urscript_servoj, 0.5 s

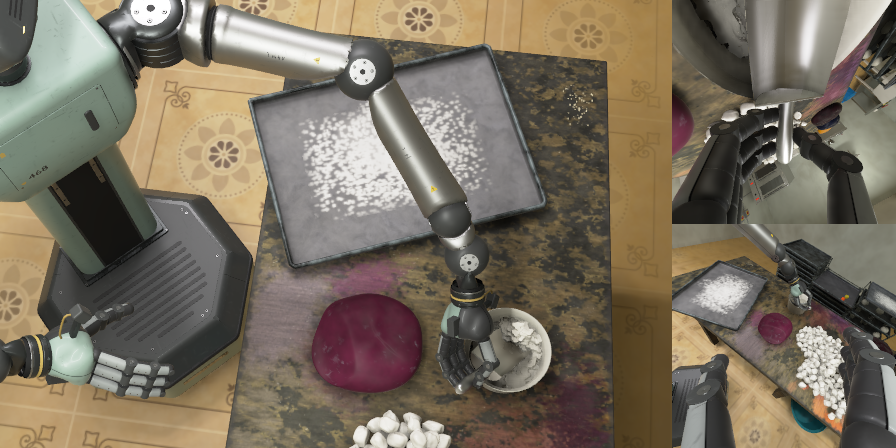R joints 72 56 -39 125 -69 14 162, 495 -80 439, 28 78 -56, 94 -11 31, 126, tips 0 -75 145, 23 74 147, 0 74 147, -23 74 147. L joints 87 45 -122 59 -8 21 -42, 792 350 121, 63 -41 -66, 78 35 52, 13, tips 0 17 144, 23 -12 146, 0 -14 146, -23 -14 146. Torso joints 731. Camera 996 -52 1848, -31 21 -93, 61 80 -2
servoj([1.2591, 0.9827, -0.6750, 2.1868, -1.1969, 0.2464, 2.8305]) # right
rq_move(0) # right
set_thumb([0.000, -0.075, 0.145]) # right
set_index([0.023, 0.074, 0.147]) # right
set_middle([0.000, 0.074, 0.147]) # right
set_ring([-0.023, 0.074, 0.147]) # right
servoj([1.5237, 0.7919, -2.1352, 1.0303, -0.1385, 0.3649, -0.7377]) # left
rq_move(228) # left
set_thumb([0.000, 0.017, 0.144]) # left
set_index([0.023, -0.012, 0.146]) # left
set_middle([0.000, -0.014, 0.146]) # left
set_ring([-0.023, -0.014, 0.146]) # left
set_torso([0.731])

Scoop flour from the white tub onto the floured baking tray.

servoj([1.2562, 0.9850, -0.6742, 2.1893, -1.1947, 0.2459, 2.8301]) # right
servoj([1.5824, 0.7454, -2.1613, 1.0996, -0.2948, 0.1881, -0.8182]) # left
rq_move(255) # left
set_thumb([0.000, -0.011, 0.129]) # left
set_index([0.023, 0.003, 0.139]) # left
set_middle([0.000, 0.003, 0.139]) # left
set_ring([-0.023, 0.005, 0.137]) # left
set_torso([0.732])
